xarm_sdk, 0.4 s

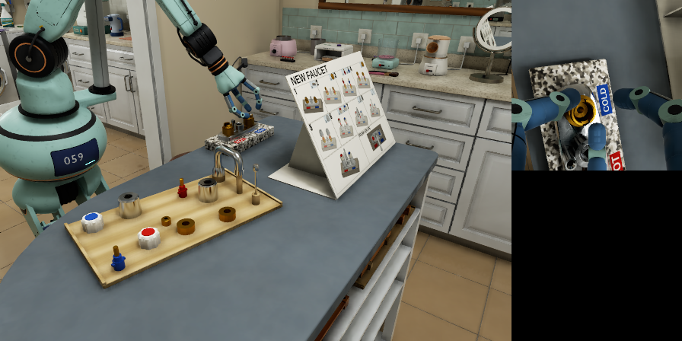R 419 394 933, 41 40 -82, 81 -58 12, 35, tips 0 -26 147, 22 13 146, -21 13 146. Camera 1140 -494 1292, -55 70 -45, 79 62 0
arm.set_servo_cartesian([419.2, 394.5, 933.0, 171.9, -33.9, 58.8])
arm.set_gripper_position(210)
arm.move_thumb(0.0, -26.1, 146.6)
arm.move_index(22.2, 13.2, 146.4)
arm.move_middle(-21.3, 12.7, 146.1)

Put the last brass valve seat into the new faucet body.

arm.set_servo_cartesian([418.9, 394.0, 937.4, 171.9, -33.4, 58.8])
arm.set_gripper_position(205)
arm.move_thumb(0.0, -25.2, 146.6)
arm.move_index(21.5, 13.0, 146.4)
arm.move_middle(-20.9, 13.4, 146.3)
